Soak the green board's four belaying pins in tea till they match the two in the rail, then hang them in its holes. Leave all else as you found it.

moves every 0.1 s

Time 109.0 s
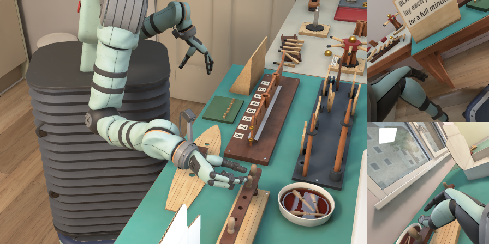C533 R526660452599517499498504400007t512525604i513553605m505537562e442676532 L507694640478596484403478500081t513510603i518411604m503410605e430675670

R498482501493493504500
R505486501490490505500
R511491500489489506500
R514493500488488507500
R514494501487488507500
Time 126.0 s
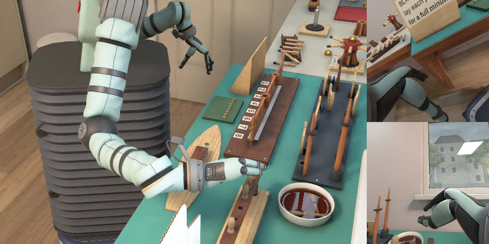C533 R533651445578543546563442447007t513525605i513553606m505537562e445663496 L507694639478596484403478500081t513510603i518411604m503410605e430675670

R507494501486487502500
R507494502487487502500
R507495502487487501500
R507495502487487501500
R507496502487487502500
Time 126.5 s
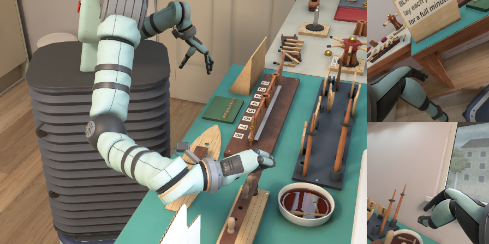C533 R537650446564557551574435481007t513525605i513553606m505537562e452656486 L507694640478596484403478500081t513510603i518411604m503410605e430675670

R507498502487487502500
R507499502487487501500
R508501502486487501500
R508502502486487502500
R507503502487487502500
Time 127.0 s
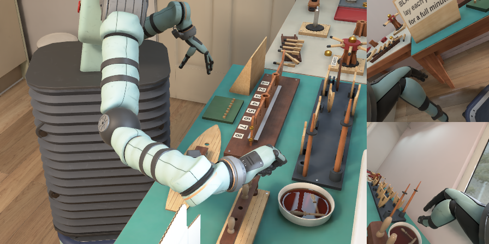C533 R542652447549572549576437517007t513525605i513553606m505537562e461647477 L507694640478596484403478500081t513510603i518411604m503410605e430675670

R507504502487487501500
R507504503486487501500
R507505503486487502500
R507506503487487502500
R507506503487487501500
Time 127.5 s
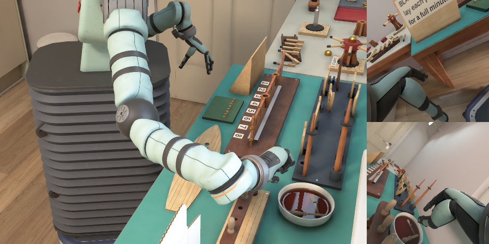C533 R546657447535585540569448551007t513525605i513553606m505537562e472639473 L507694640478596484403478500081t513510603i518411604m503410605e430675670

R507505503486487501500
R507506503486487502500
R507506503487487502500
R507506503487487501500
R507506504486487501500
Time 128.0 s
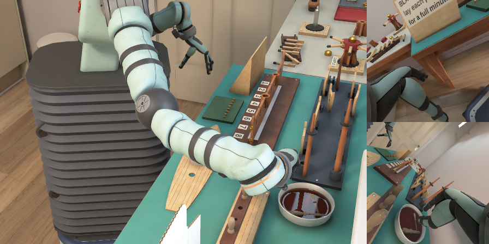C533 R550662448524594524553466578007t513525605i513553606m505537562e482632473 L507694640478596485403478500081t513510603i518411604m503410605e430675670

R507506504486487501500
R507506503487487501500
R506506503487487501500
R506506504486487502500
R507506504486487502500
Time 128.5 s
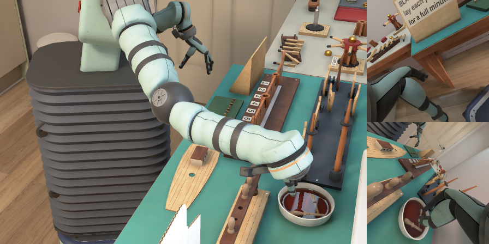C533 R554667449517598504531490595007t513525605i513553606m505537562e490630474 L507694640478596485403478500081t513510603i518411604m503410605e430675670

R506506504487487501500
R505505504489489501500
R504504503491491501500
R502502502494494500500
R501500502496497500500
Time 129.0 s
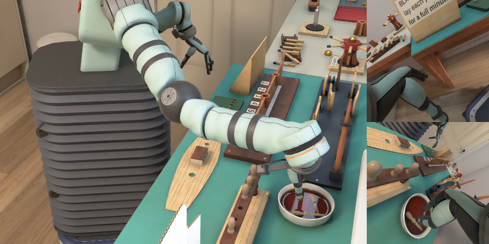C533 R557670449516598490514507599007t513525605i513553606m505537562e494630476 L507694640478596484403478500081t513510603i518411604m503410605e430675670

R500499501498498500500
R499498501499499500500
hold
hold
hold
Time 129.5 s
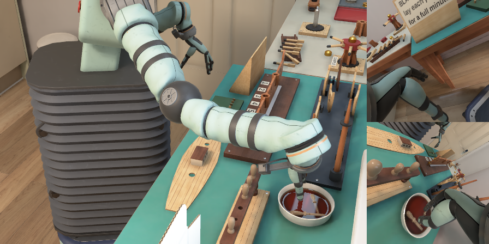C533 R557670449516598489513509599007t513525605i513553606m505537562e495630476 L507694640478596484403478500081t513510603i518411604m503410605e430675670

hold
hold
R499510501
R499522501
R499524501
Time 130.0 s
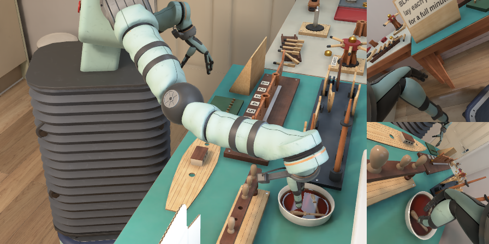C533 R557677449516598489513509599007t513525605i513553606m505537562e495632478 L507694640478596484403478500081t513510603i518411604m503410605e430675670

R499521501
R499515501
R499508501
R499504501
R499501501
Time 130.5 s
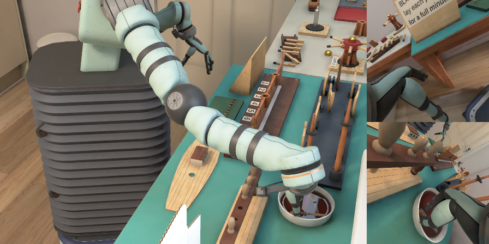C533 R557684449516598489513509599006t512526605i513553606m505537562e497634480 L507694640478596484403478500081t513510603i518411604m503410605e430675670

hold
R498499501
Rt500504500i500496500
Rt500506500i500493500
hold
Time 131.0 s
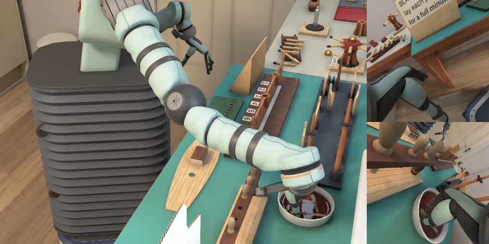C533 R557684449516598489513509599003t512528605i513550606m505537562e497634480 L507694640478596484403478500081t513510603i518411604m503410605e430675670

Rt501503499i501496499
Rt501508498i502491497m500500499
Rm500500497
hold
Rt501508498m500500497
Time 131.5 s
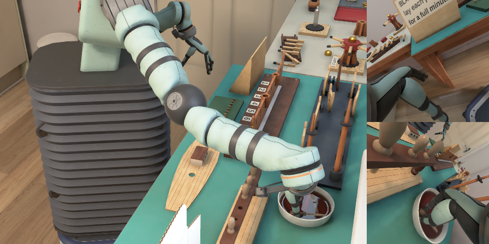C533 R557684449516598489513509599002t512528605i514549606m505537559e497634480 L507694640478596484403478500081t513510603i518411604m503410605e430675670

hold
hold
hold
hold
R499489501m500500499
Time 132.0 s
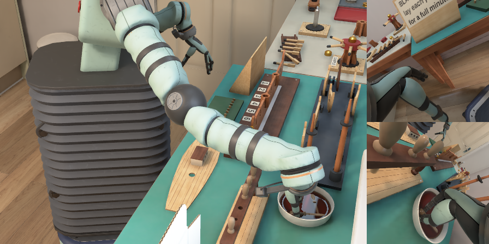C533 R557684449516598489513509599002t512529605i514549606m505537558e497634480 L507694640478596484403478500081t513510603i518411604m503410605e430675670

R499479501501501499500
R497472500503504499500e496497496
R495470499506507498500
R493476498509510497500
R492482497511513497500
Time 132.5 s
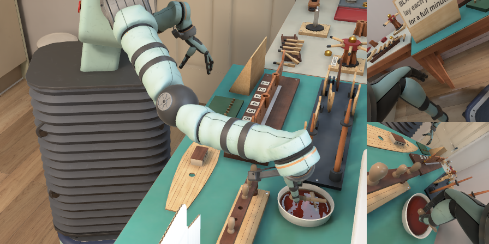C533 R555671449519598497526498596002t512528605i514549606m506537557e493633477 L507694640478596484403478500081t513510603i518411604m503410605e430675670

R492485497512514497500
R492486497512514497500
R492487498512514497500
R492487498512514497500
R492486497512514497500
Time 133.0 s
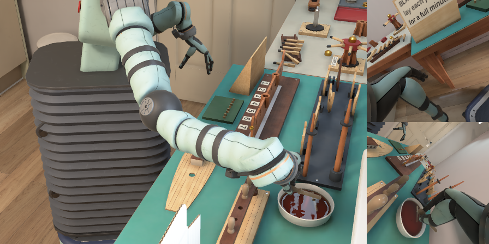C533 R551664447526596514550474583002t512528605i514549606m506537557e484634474 L507694640478596484403478500081t513510603i518411604m503410605e430675670

R492487497512514497500
R492487498512514497500
R492487498512514496500
R492487498511514496500
R492487498512514497500
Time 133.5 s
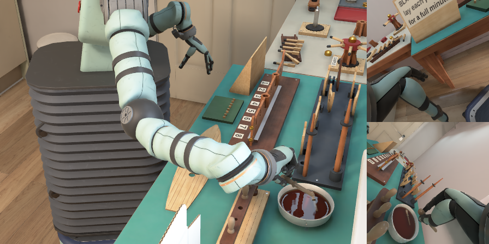C533 R548657446537589526568454558002t512528605i514549606m506537557e474639474 L507694640478596484403478500081t513510603i518411604m503410605e430675670

R492486498512514497500
R492487498512514497500
R491487498512513497500
R491487498511513496500
R492487498511514496500
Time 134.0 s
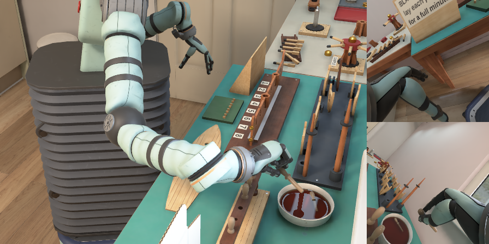C533 R544650444551579534576440526002t512528605i514549606m506537557e464646477 L507694640478596484403478500081t513510603i518411604m503410605e430675670

R492487498512514497500e489516511
R492488498512514497500e490515512
R492489498512514496500
R491491499512513496500
R491493499513513497500
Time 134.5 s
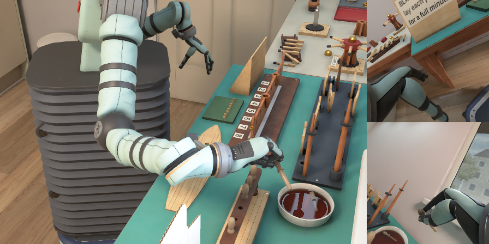C533 R540645443565567535574434491002t512528605i514549606m506537557e457654483 L507694640478596484403478500081t513510603i518411604m503410605e430675670

R492493498513513497500
R492495498513513496500
R491497498513512496500
R491498498513512496500
R491500498513512496500
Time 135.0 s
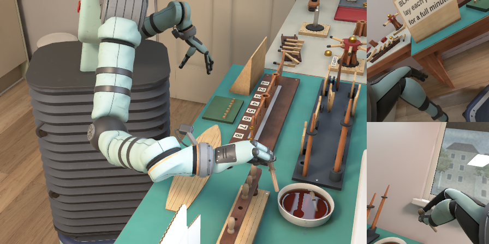C533 R536643441577554533563436457002t512528605i514549606m506537557e452661491 L507694640478596484403478500081t513510603i518411604m503410605e430675670

R490502499514512496500
R490502499514512496500
R491502498514511497500
R491503498514511497500
R491503499514512496500e497511518
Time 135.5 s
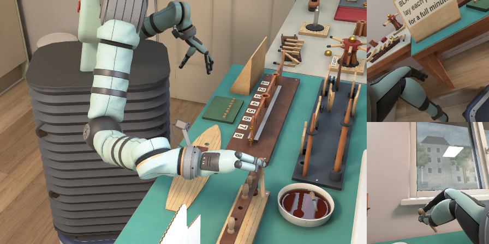C533 R532645440588540527546448428002t512528605i514549606m506537557e447666500 L507694640478596485403478500081t513510603i518411604m503410605e430675670

R491503499513512496500e499511519
R491503498513512496500
R491502498514511496500
R490502499514511496500
R490502499514512496500
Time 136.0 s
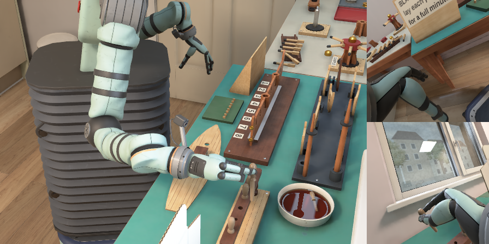C533 R527647438595527515524468408002t512528605i514549606m506537557e446671510 L507694640478596485403478500081t513510603i518411604m503410605e430675670

R491502499514512496500
R491502499514512497500e509508517
R492502499513511497500e513508517
R493502499511510497500
R494501499510508497500
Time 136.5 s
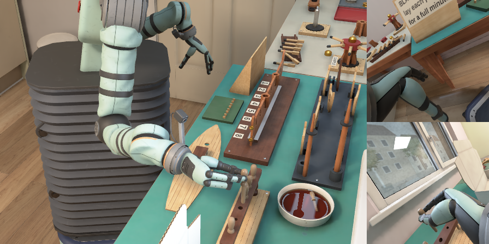C533 R523649437598519500502490400002t512528605i514549606m506537557e450675519 L507694640478596484403478500081t513510603i518411604m503410605e430675670

R496500500507505498500
R497499500503503499500
R498498500501502500500
R499498501501501500500
hold
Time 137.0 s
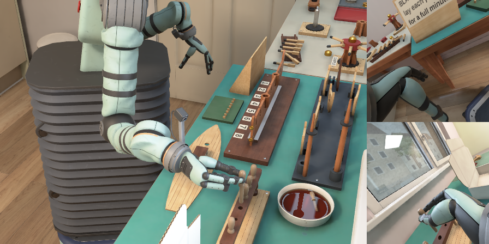C533 R522650436598517497497496400002t512528605i514549606m506537557e453676521 L507694640478596484403478500081t513510603i518411604m503410605e430675670

hold
hold
hold
hold
hold
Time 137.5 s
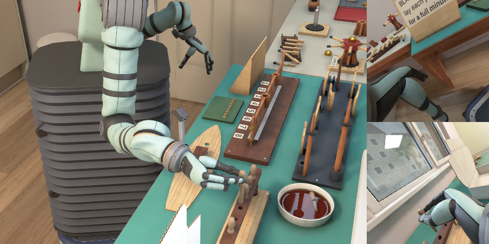C533 R522650436598517497497496400002t512528605i514549606m506537557e453676521 L507694640478596484403478500081t513510603i518411604m503410605e430675670

hold
R499502500503500500500
R499506500506500500500
R499506500505500501500
R499505500503500501500
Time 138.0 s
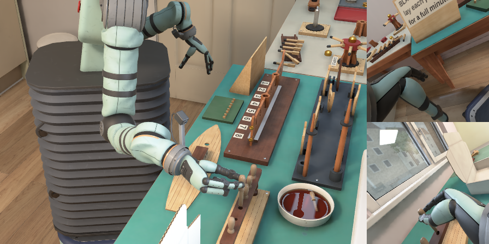C533 R522653436598518498497503400002t512528605i514549606m506537557e453676521 L507694640478596484403478500081t513510603i518411604m503410605e430675670

R499505500
R499504500501500500500
R499502501
R499501501
hold
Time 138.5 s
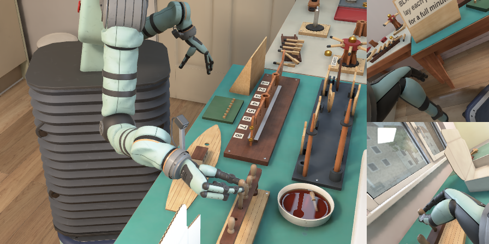C533 R522655436598518498497504400002t512528605i514549606m506537557e453676522 L507694640478596484403478500081t513510603i518411604m503410605e430675670

hold
hold
R499505501
R499513500
R499515500
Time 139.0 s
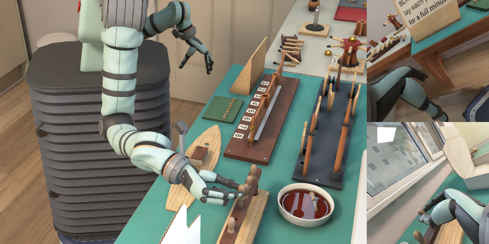C533 R522659436598519498497504400002t512528605i514549606m506537557e452677523 L507694640478596484403478500081t513510603i518411604m503410605e430675670

R499513501
R499509501e501501504
R499505500e502501503
R499502500e501500501
R499501501e500500501
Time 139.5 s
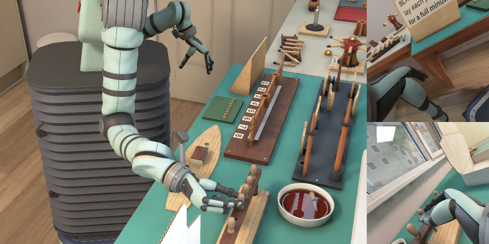C533 R523664436598518498497504400002t512528605i514549606m506537557e452677525 L507694640478596484403478500081t513510603i518411604m503410605e430675670

Re500500501
Rt500506498i500494498
Rt500502500i500498500
Rt500499500i500501500
Rt500499500i500501500
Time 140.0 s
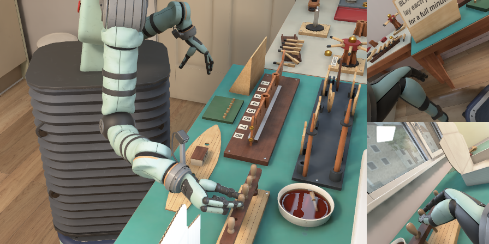C533 R523664436598518498497504400003t512527605i514550606m506537557e452677525 L507694640478596484403478500081t513510603i518411604m503410605e430675670

Rt500498500i500502500
Rt500498500i500503500
Rt501495499i500505499m500500501
Rt501497499i500503499m500500502
Rt500499499i499502499m500499503
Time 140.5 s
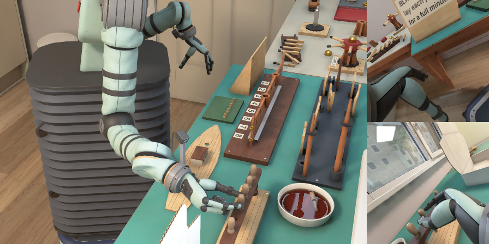C533 R523664436598518498497504400009t513523605i514554605m506537558e452677525 L507694640478596484403478500081t513510603i518411604m503410605e430675670

Rt500501500m500499503
Ri499500500m500500502
Rm500500502
hold
Rm500501501
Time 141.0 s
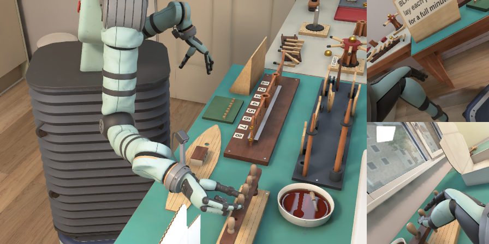C533 R523664436598518498497504400008t513524605i513555605m506536562e452677525 L507694640478596484403478500081t513510603i518411604m503410605e430675670

hold
R498496500
R494489500
R492482501499499500500t500502500i500498500
R496480503497496503500t501505499i501496499
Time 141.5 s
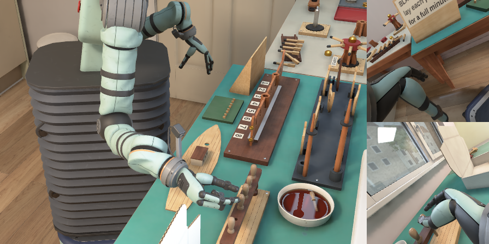C533 R521659436598519499499503400007t513525605i513554605m506537562e450676524 L507694640478596484403478500081t513510603i518411604m503410605e430675670

R502481504494494506500t500501500i500498500
R510485504491491508500
R517490504489489509500e499494480
R520492505489489510500
R521492506489489510500
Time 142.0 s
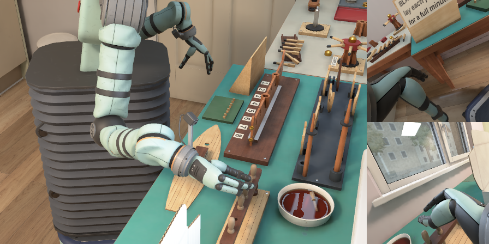C533 R529654439592537512518486403006t513526605i513552605m506537562e448673514 L507694640478596484403478500081t513510603i518411604m503410605e430675670

R521492506489489510500
R520492506489489510500
R520491506489489510500
R520491506489489510500
R520492506489489511500e509489478
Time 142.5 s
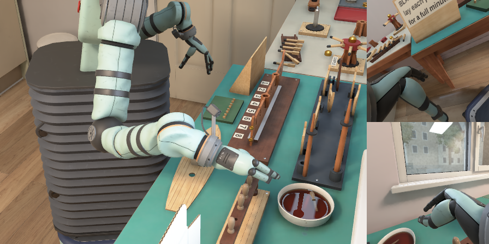C533 R540652442579558520542473413006t513526605i513552605m506537562e450667501 L507694640478596484403478500081t513510603i518411604m503410605e430675670

R520493507489489510500e511488479
R519494507489489510500
R518496508489489510500
R516499508489490510500
R516500509489490510500
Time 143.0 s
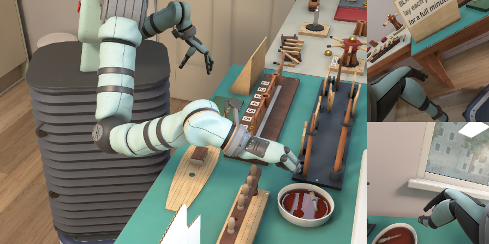C533 R551651446561577520564467431006t513526605i513552605m506537562e454660490 L507694640478596484403478500081t513510603i518411604m503410605e430675670

R515502509489489510500
R513504509489489510500
R512506511489489510500
R512507511489489510500
R511508511489489510500e512492493
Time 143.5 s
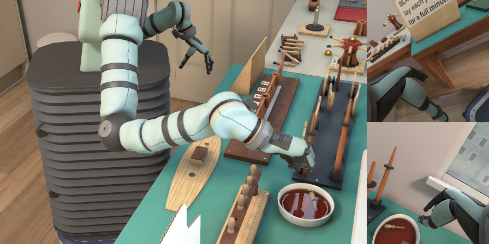C533 R558656451540591513583470454006t513526605i513552605m506537562e459654483 L507694640478596484403478500081t513510603i518411604m503410605e430675670

R510510512489489510500e512494494
R509510512489489510500e511493494
R509511512489489510500
R510511512489490510500
R510511512490490511500
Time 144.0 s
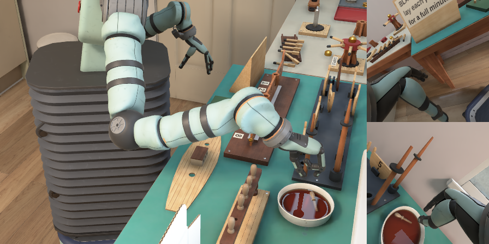C533 R563664456519598499596481478006t513526605i513552605m506537562e466650480 L507694640478596484403478500081t513510603i518411604m503410605e430675670

R510510512490489510500
R509510511489489510500
R507509510491491509500
R506507508493493507500
R504503506495495504500
